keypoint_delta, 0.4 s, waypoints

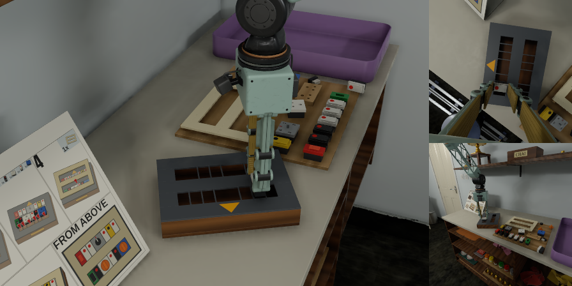R 78 662 881, -1 100 0, -13 0 99, 45. Base. Camera 758, -1 56 83, 100 1 0

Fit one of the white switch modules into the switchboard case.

R500511500498499509500499492 B500500500
